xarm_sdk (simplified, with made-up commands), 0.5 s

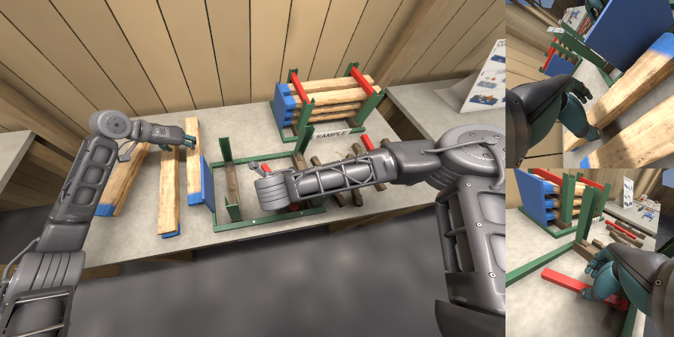R 468 -154 61, 28 10 -95, 35 -94 0, 32, tips 15 23 124, 24 70 125, 6 70 126, -10 40 66. L 646 184 104, 33 1 -94, -3 100 0, 66, tips 15 -7 124, 24 -88 126, 6 -87 125, -10 -40 66. Base. Head -10 60. Camera 226 -12 605, 49 -9 -87, -17 -98 0
right.set_servo_cartesian([468.3, -153.9, 60.8, 179.9, -17.4, 20.5])
right.set_gripper_position(282)
right.move_thumb(15.1, 23.4, 124.3)
right.move_index(23.9, 70.5, 125.5)
right.move_middle(6.1, 70.1, 125.6)
right.move_ring(-10.2, 40.2, 65.6)
left.set_servo_cartesian([645.9, 184.1, 103.5, -179.7, 19.3, -178.0])
left.set_gripper_position(581)
left.move_thumb(15.1, -6.6, 124.4)
left.move_index(23.9, -87.6, 125.6)
left.move_middle(6.0, -86.9, 125.3)
left.move_ring(-9.7, -40.4, 66.4)
base.move(0.0, 0.0, 0.0)
head.move(-10.0, 60.0)

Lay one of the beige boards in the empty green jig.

right.set_servo_cartesian([468.2, -156.0, 41.1, 180.4, -17.6, 20.9])
right.set_gripper_position(191)
right.move_thumb(15.1, 28.4, 124.3)
right.move_index(23.9, 65.5, 125.5)
right.move_middle(6.1, 64.1, 125.6)
right.move_ring(-10.2, 40.2, 65.7)
left.set_servo_cartesian([645.8, 184.1, 104.0, -179.7, 19.3, -178.0])
left.set_gripper_position(583)
left.move_thumb(15.2, -6.3, 124.4)
left.move_index(23.9, -87.5, 125.6)
left.move_middle(6.0, -87.0, 125.3)
left.move_ring(-9.7, -40.4, 66.5)
base.move(0.0, -0.1, 0.0)
